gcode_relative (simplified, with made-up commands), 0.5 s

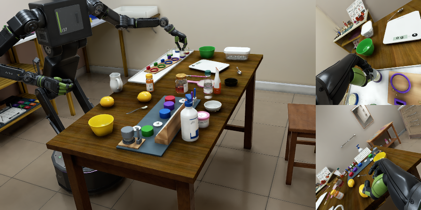R 375 -223 915, 41 87 -26, 90 -43 -1, 9, tips 18 30 106, 18 65 108, 6 43 74, -10 40 66, -21 39 60. L 302 727 821, 7 -1 -100, -78 -63 -5, 3, tips 16 -37 124, 23 -56 126, 6 -54 126, -10 -43 56, -22 -42 51. Base. Camera 1739 -1010 1514, -63 63 -45, 74 67 -9

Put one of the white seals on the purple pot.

T1 G91 G1 X-0.3 Y-0.5 Z0.0 A0.0 B0.0 C0.0 S9.8
T2 G91 G1 X0.4 Y2.2 Z-12.0 A0.0 B0.0 C0.0 S0.0
